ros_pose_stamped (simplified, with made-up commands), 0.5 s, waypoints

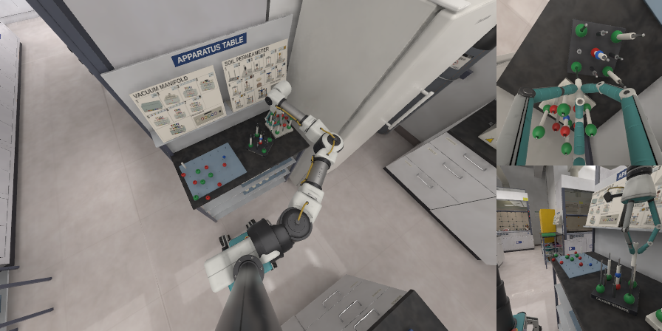R 625 -517 224, 8 -1 -100, 96 26 7, 8, tips 0 -10 199, 8 5 199, -11 6 199. Base. Camera 35 -40 1109, 39 -19 -90, -45 -89 0
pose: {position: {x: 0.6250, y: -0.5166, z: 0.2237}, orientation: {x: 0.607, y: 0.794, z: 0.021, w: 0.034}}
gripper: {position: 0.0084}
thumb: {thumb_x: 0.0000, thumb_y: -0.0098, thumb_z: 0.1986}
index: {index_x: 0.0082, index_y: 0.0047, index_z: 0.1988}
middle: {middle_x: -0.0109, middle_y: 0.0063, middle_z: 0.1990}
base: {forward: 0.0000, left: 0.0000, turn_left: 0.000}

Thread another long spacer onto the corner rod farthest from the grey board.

pose: {position: {x: 0.6250, y: -0.5164, z: 0.1629}, orientation: {x: 0.607, y: 0.793, z: 0.021, w: 0.036}}
gripper: {position: 0.0000}
thumb: {thumb_x: 0.0000, thumb_y: -0.0020, thumb_z: 0.1958}
index: {index_x: -0.0048, index_y: -0.0003, index_z: 0.1948}
middle: {middle_x: 0.0031, middle_y: -0.0017, middle_z: 0.1940}
base: {forward: 0.0000, left: 0.0001, turn_left: 0.000}
